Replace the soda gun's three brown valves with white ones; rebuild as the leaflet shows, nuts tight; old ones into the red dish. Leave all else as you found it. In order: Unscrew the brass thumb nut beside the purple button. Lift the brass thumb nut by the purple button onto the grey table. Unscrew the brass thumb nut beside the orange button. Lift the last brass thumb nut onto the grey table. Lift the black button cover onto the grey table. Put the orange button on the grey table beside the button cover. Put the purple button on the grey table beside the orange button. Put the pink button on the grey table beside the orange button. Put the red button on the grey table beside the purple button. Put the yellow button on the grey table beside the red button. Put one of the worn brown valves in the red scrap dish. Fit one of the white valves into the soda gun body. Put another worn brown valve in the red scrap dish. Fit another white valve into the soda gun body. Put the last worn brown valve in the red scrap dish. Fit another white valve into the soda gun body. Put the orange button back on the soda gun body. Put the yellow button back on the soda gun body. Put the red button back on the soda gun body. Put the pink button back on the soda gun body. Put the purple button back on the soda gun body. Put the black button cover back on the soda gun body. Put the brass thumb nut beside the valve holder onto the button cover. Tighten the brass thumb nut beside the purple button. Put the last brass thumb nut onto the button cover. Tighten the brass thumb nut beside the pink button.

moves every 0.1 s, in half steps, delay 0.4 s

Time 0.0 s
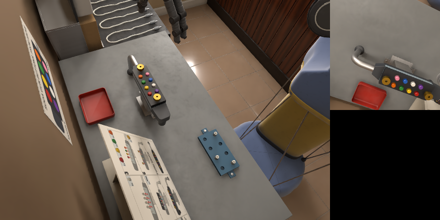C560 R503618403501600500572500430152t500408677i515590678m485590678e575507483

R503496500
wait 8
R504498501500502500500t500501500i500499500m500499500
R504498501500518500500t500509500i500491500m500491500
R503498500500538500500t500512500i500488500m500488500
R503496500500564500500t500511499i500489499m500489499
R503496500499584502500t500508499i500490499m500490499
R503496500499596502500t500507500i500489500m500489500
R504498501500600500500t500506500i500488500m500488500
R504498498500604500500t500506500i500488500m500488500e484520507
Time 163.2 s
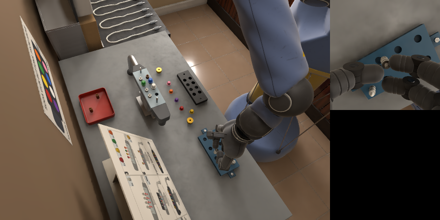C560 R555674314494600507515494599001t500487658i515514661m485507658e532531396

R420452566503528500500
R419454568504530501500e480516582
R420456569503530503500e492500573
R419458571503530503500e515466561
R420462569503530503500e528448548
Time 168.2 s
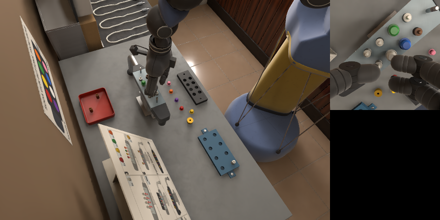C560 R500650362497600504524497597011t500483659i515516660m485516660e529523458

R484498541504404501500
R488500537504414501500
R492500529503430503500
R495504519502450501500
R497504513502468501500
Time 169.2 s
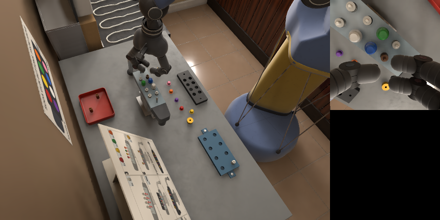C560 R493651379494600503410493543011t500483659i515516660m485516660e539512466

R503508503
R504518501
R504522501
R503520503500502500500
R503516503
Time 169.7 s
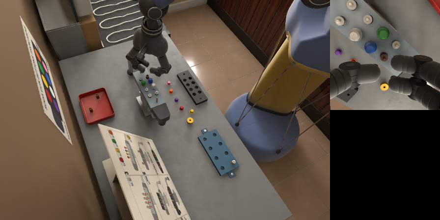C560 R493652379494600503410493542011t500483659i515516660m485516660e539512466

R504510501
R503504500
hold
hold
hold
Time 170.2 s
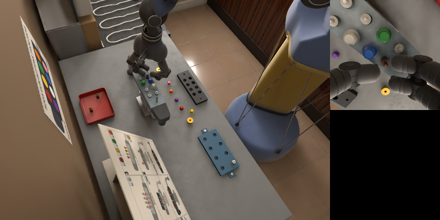C560 R494657379494600503410493543011t500483659i515516660m485516660e537515465

Rt500505500i500495500m500495500
hold
Rt500505500i500495500m500495500
Rt500501500i500499500m500495500
Rt500499499m500498500
Rt500501498i500497498m500500499
Rt500503498i500496498m500500499
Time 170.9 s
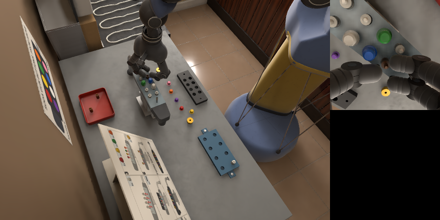C560 R494658379494600503410493543004t500486659i515513660m485512660e536515465

Rt500505498i500496498m500498499
Rm500498499
Ri500494498m500498499
Ri500493497
Rt500504498
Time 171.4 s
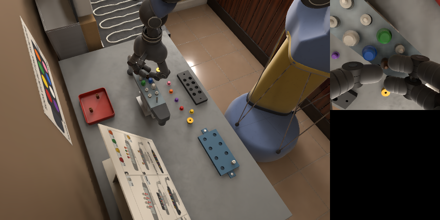C560 R494658379494600503410493543003t500486658i515513660m485509659e536515465

Rm500499500
R503490503
R503480503
R504466501
R503454500
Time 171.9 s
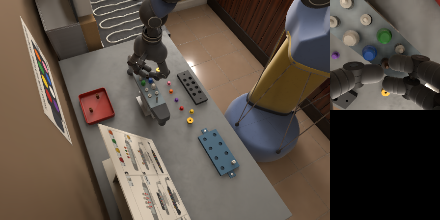C560 R494658379494600503410493543001t500487658i515514661m485507658e536515465

R483454496500504500500
R452468489500510500500
R420492481500514500500
R402516477500514500500
R395532477500512503500
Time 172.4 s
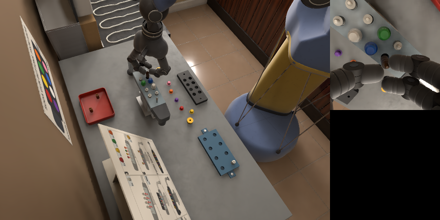C560 R493651379494600503410493543001t500487659i515514661m485507658e539511465

R397540478500512503500
R400546478500512503500
R401552479499512502500
R407558478497512503500
R414562482497510503500
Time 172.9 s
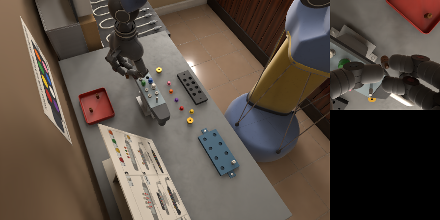C560 R471654373495600504416493553001t500487659i515514661m485507658e532518451

R422566485499510504500
R435568485499508504500
R452566489497506503500e467574458
R471556494497504503500e473562476
R487542500e482546488
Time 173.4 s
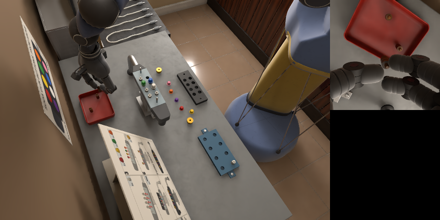C560 R448667368496600505421494561001t500487659i515514661m485507658e524530437

R500524500
R506512499
R503502500
R502500501
hold
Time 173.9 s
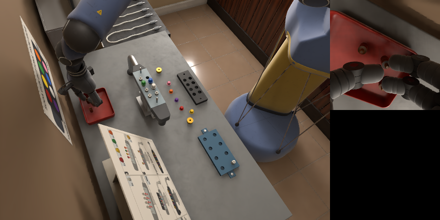C560 R436683366495600505424493565001t500487659i515514661m485507658e518544428

hold
Rt500503499i500495498
Rt500501500i500499500
Rt500499500i500501500m500501500
Rt500497500i500503500m500503500
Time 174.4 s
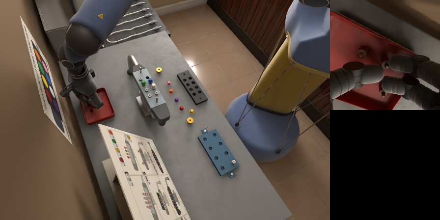C560 R436685366494600505424493565001t500487659i515514661m485507658e517545428

Rt500495500i500504500m500505500
Ri500502500m500507501
Rt500498500i500501499m500506501
Ri500499499
R504490501m500503501
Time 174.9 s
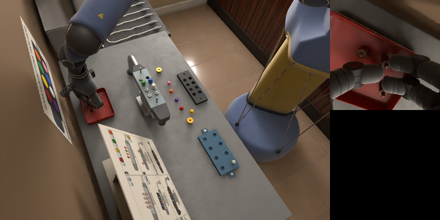C560 R436686366494600505424493565002t500486659i515514661m485507658e517545428

R504476501
R508454499
R519432495500498500500
R540420486
R567422475500498500500e519458505
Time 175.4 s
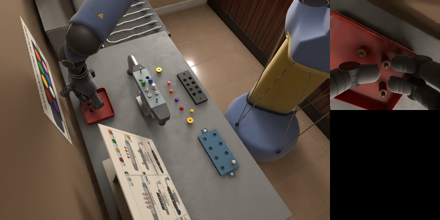C560 R436685366494600505424493565011t500482659i515516661m485515659e518545428

R589436467501498498500e519460508
R600450460501496498500e519464502
R604458458e520468498
R605466459501498498500e517474495
R607470458501498498500e515478494
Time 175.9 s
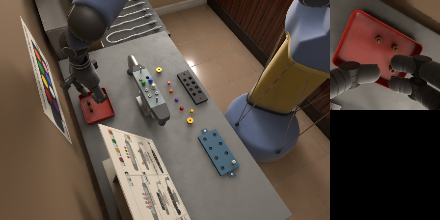C560 R443670363494600504424493564011t500482659i515516661m485516660e522534432

R609474458501496498500
R611480456
R608482456500498497500
R608484456500498497500
R611488456500496497500
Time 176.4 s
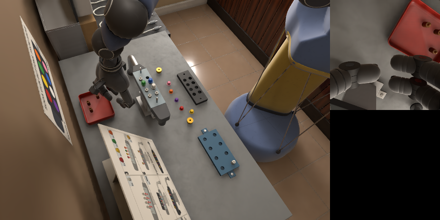C560 R469660352493600504422492562011t500482659i515516661m485516660e528523434

R611490456
R611494456498498499500e506496471
R612496457498498499500e507498467
R612500457500496497500e499508466
R611500456e489524466
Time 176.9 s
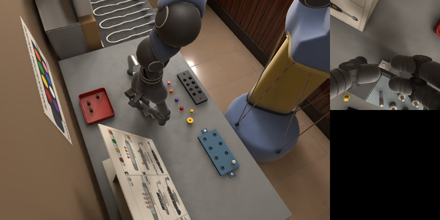C560 R497656340494600505420492560011t500482659i515516661m485516660e533517430

R607506458500498497500e490522458
R607510458498498499500e495520452
R609514458e489530447
R609518458498496499500e486542442
R604524458e486546437
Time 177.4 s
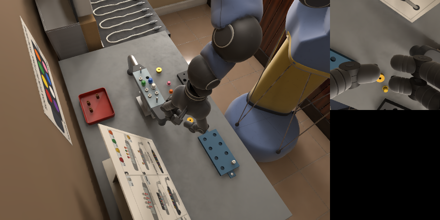C560 R525656328493600504419492558011t500482659i515516661m485516660e535516422

R602534460500498497500e500538428
R598544461500498497500e510528421
R587554465e508536421
R567560475498498499500e488560439
R543560486498498499500e481562456
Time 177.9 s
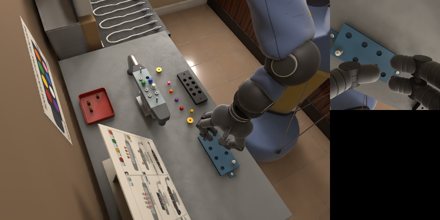C560 R552661317493600504418492556011t500482659i515516661m485516660e534522407

R522550495e484546472
R510530498
R504512501
hold
hold
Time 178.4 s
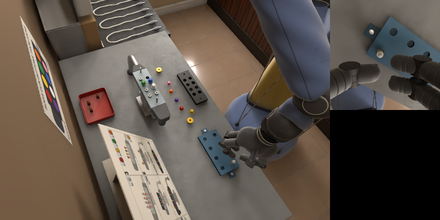C560 R572677308494600504417492555011t500482659i515516661m485516660e535534387

hold
R502510501
R502524504
R502526504
R503518503
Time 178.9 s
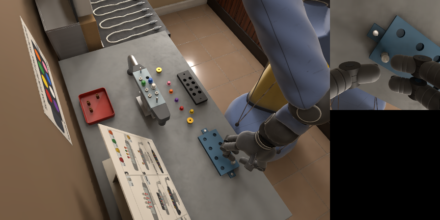C560 R573680308494600504417493555011t500482659i515516661m485516660e534535387

hold
R504500501
hold
hold
R500498500
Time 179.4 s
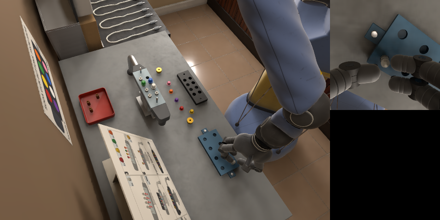C560 R572685309494600504417493555011t500482659i515516661m485516660e534537385

hold
hold
hold
Rt500505500i500494500m500495500
hold
Rt500505500i500494500m500495500
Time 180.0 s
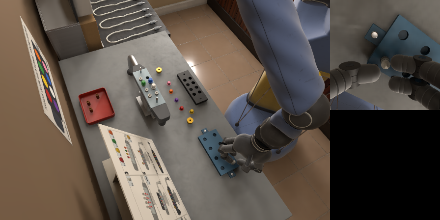C560 R572685309494600504417493555011t500482659i515516661m485516660e534538384

Rt500499500i500499499m500495500
Rt500499499m500495500
Rt500502498i500497498m500500499
Rt500504498i500496499m500500499
Rt500506497i500495498m500500498
hold
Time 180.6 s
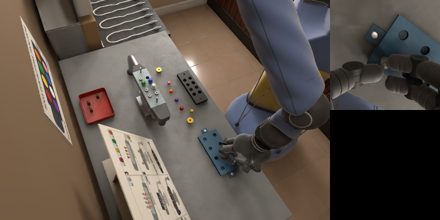C560 R572685309494600504417493555003t500486659i515513662m485510660e534538384

Ri500493496m500498499
hold
hold
R502484501
R500470503
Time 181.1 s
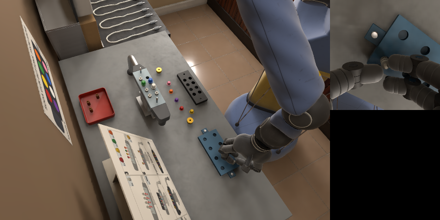C560 R572685309494600504417493555002t500486659i515513661m485508658e534538384

R492452509498498499500
R481442520e487484551
R460438540500496500500e476488574
R439440556e470492591
R427444564503496500500e468494600
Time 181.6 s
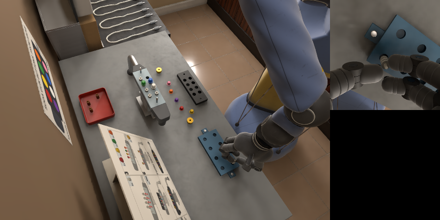C560 R572682309494600504416493554001t500486659i515513661m485507658e534536386

R424448567503496500500e469500601
R424452567502496501500
R426454569
R425454570502498501500
R422454571502496501500e479520599
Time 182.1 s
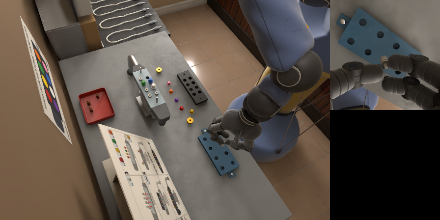C560 R558667321495600503415494552001t500486659i515513661m485507658e528532407

R421456572e481526596
R422460571503496503500e484530590
R421462572
R422464571503498503500
R424468567503498503500
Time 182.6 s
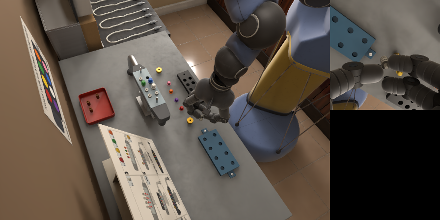C560 R538656339496600502413495549001t500486659i515513661m485507658e522534436

R432474561503496503500
R434478559e502516558
R431480563502498504500e510500557
R429486566502498504500e518484554
R427498567502496501500e529462547
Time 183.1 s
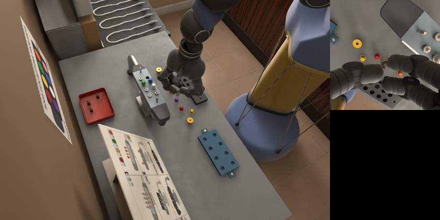C560 R518647356496600502412495547001t500486659i515513661m485507658e518543460

R430512564502496501500e537438530
R447528550e535436511
R470538530e525450492
R486536514e514470486
R496524505e504486488
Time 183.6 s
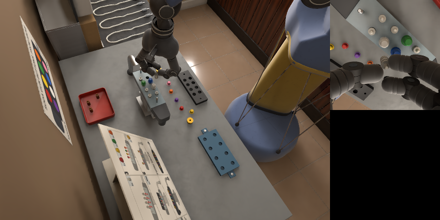C560 R499646373496600502410495544001t500486659i515513661m485507658e522543475

R502510501
hold
R504496501
hold
hold
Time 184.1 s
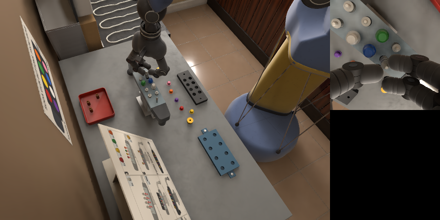C560 R493654378495600503410494543001t500486659i515513661m485507658e528530475

hold
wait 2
R504496501500500503500
R506498502501498506500
R506500502502498507500t500504498i500492495
R504502501501500506500
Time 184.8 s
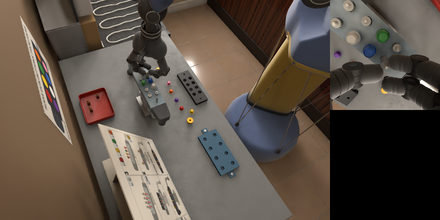C560 R493654378495600503410494543001t500486659i515513661m485507658e528530475

R503502500
R503502503
R503502503
R502496501
hold
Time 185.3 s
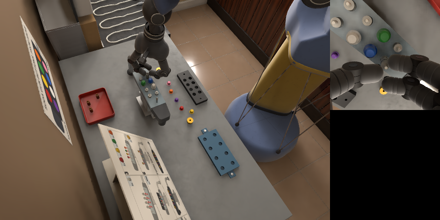C560 R494655378490599503410490543001t500486659i515513661m485507658e529529474

hold
hold
R504496501
hold
R504496501503500497500
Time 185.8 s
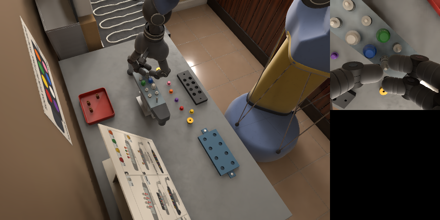C560 R493655378490599503410490543001t500486659i515513661m485507658e529530474

R502494501508500491500
R500494500510500488500
R500496500508500491500
R503500503
R505502504
R503502503
R502504501
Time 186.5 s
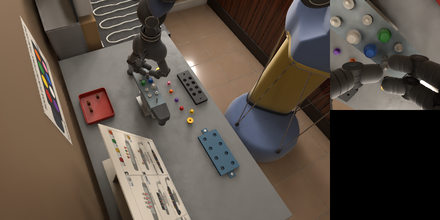C560 R494655378497600508410494542001t500486659i515513661m485507658e528528470

R503506500
R503508500
R502506501
R503494503
hold
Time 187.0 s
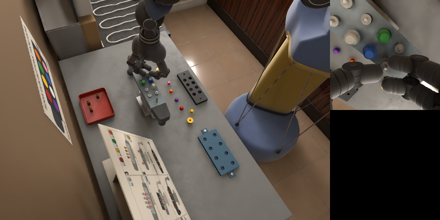C560 R494657379498600509410494542001t500486659i515513661m485507658e528529468

hold
R503496500
hold
hold
R502498501
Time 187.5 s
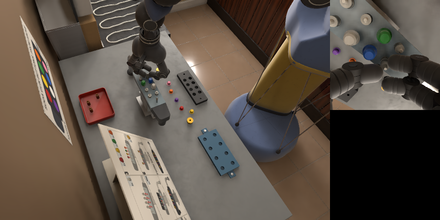C560 R494657379497600509410494543001t500486659i515513661m485507658e527529468

R502502501
R502504501498502499500
Ri500493497
R502498501500500500500
R504496501
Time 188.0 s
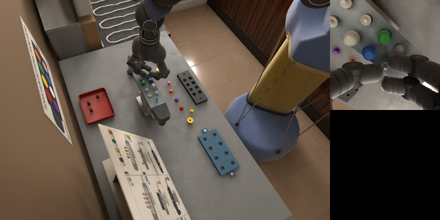C560 R493657379497600509410494543001t500486659i515512661m485507658e527529468

hold
hold
Rt500503498i500496498
Rt500501500i500499500
Rt500499500i500501500m500501500
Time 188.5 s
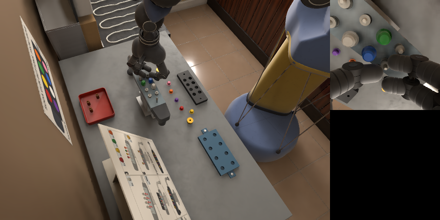C560 R494658379498600509410494543001t500486659i515513661m485507658e527530468

Rt500497500i500503500m500503500
Rt500495500i500504500m500504500
Rt500496500i500504500m500504500
Rt500498500m500503500
Rm500503500
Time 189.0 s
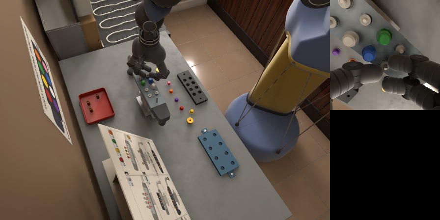C560 R494658379498600509410494543002t500486659i515513661m485507658e527530468

R502492501i500501500
R502480501e505490497
R504466501500506500500e520462488
R510454500499524502500m500501501e526456487
R519460502500546503500t500501499i500499499m500502501
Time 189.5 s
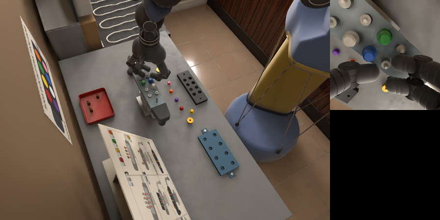C560 R494658379498600509410494543011t500481659i515517661m485512658e527530468

R532488505501570506500m500502502
R541516507502586507500m500502501
R546538507503590505500
R552548509505590504500m500501501
R553556507505590504500
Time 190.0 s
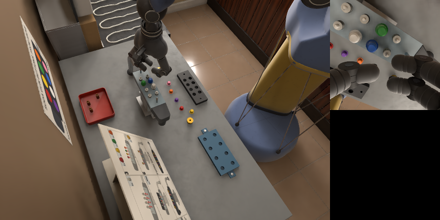C560 R496650379498600509422493563011t500482659i515517661m485514659e532522468

R552562509505588504500
R551568508506586502500e473546489
R548570508506582502500e481528479
R541566507506572502500e480536486
R532558505503558500500e477550499
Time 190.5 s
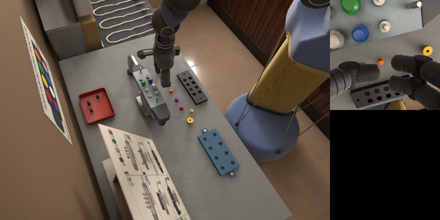C560 R508662381502599513492487599012t500482658i515517660m485516660e526533469

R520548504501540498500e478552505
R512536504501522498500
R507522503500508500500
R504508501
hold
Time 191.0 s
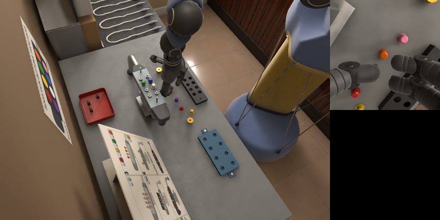C560 R518680382509599514552483583012t500482658i515517660m485516660e520543467

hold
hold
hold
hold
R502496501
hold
